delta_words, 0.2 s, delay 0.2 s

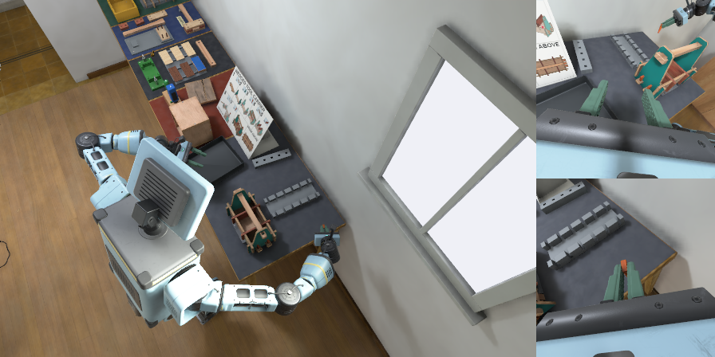R 263 1669 651, 0 63 78, 100 0 0, 8. L -325 1543 956, 87 47 -15, -17 0 -99, 56. Base. Camera 1791, 0 87 48, 100 0 0

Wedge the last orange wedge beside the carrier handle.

R away 1 tipaway 0 close 7 L away 1 tipaway 0 B480474478
